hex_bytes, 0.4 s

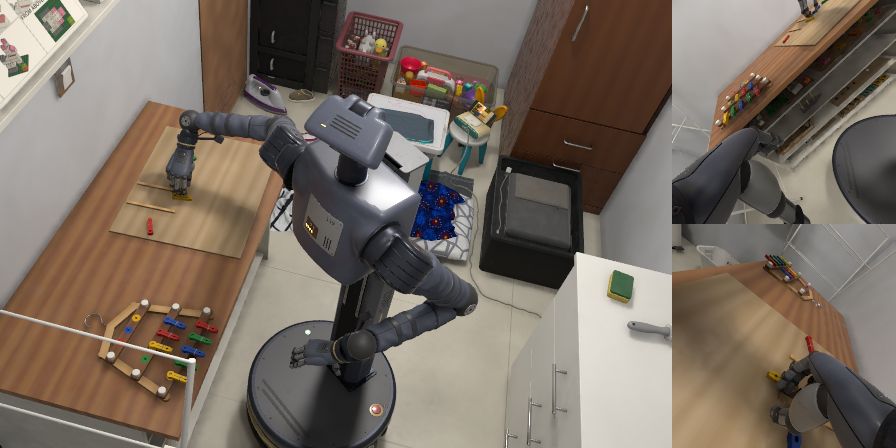R -318 1591 1525, -1 100 0, -23 0 -97, 24, tips 15 27 125, 21 66 126, 4 66 126, -11 48 117, -21 39 60. L 128 1587 898, 0 100 0, 94 0 -35, 96, tips 15 12 123, 21 -106 124, 4 -106 125, -13 -107 122, -28 -104 102. Base. Camera 1622, 8 74 66, 99 -11 0

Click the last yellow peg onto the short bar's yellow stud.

80B8DF7B4800800800BF1800800800800800800800800800800800800800800800800800800800800800000800800800800800800800800800800800800800800800800800800
